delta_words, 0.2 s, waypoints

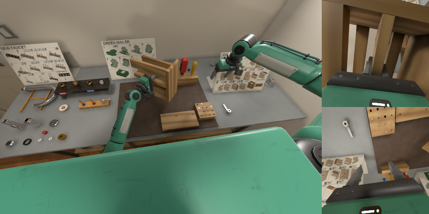R 357 465 506, -3 99 17, -99 0 -15, 80. L -23 476 520, 63 2 77, 5 100 -7, 18. Base. Head -9 58. Camera 706, 0 85 52, 100 0 0

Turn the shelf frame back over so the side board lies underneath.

R near 1 tipaway 1 L left 5 up 3 near 3 tipaway 5 ccw 4 tipleft 8 close 18 B500500500
